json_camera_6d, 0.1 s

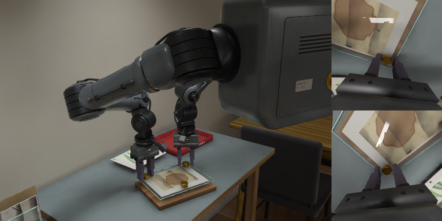R 78 201 1354, 2 95 32, -100 1 2, 36. L -74 234 1269, 1 95 32, -75 22 -63, 36. Base. Camera 682, -1 -95 -32
{"right": {"position": [0.078, 0.201, 1.354], "rotation": [-0.016, 0.316, -0.949, -1.000, 0.009, 0.020], "gripper": 0.036}, "left": {"position": [-0.074, 0.234, 1.269], "rotation": [0.666, 0.232, -0.709, -0.746, 0.222, -0.628], "gripper": 0.036}, "base": [0.000, 0.000, 0.000]}

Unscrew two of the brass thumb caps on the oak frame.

{"right": {"position": [0.078, 0.202, 1.354], "rotation": [-0.462, 0.286, -0.839, -0.887, -0.134, 0.443], "gripper": 0.036}, "left": {"position": [-0.074, 0.234, 1.269], "rotation": [0.266, 0.307, -0.914, -0.964, 0.097, -0.248], "gripper": 0.036}, "base": [0.000, 0.000, 0.000]}
